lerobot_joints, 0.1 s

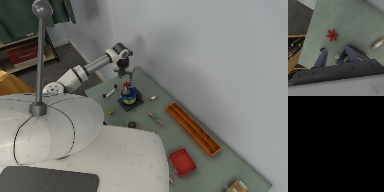R joints -50 103 83 93 85 88 -37, 814 22 105, 20 1 -98, -12 -99 -3, 55. Torso joints 562. Camera 28 -186 826, 67 8 -74, 11 -99 -1
{"j1.pos": -50.2, "j2.pos": 102.6, "j3.pos": 82.7, "j4.pos": 93.3, "j5.pos": 85.3, "j6.pos": 88.3, "j7.pos": -37.1, "grip.pos": 50, "t1.pos": 562.4}

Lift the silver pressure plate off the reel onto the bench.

{"j1.pos": -56.3, "j2.pos": 105.9, "j3.pos": 77.2, "j4.pos": 103.7, "j5.pos": 84.9, "j6.pos": 87.0, "j7.pos": -44.5, "grip.pos": 31, "t1.pos": 562.4}
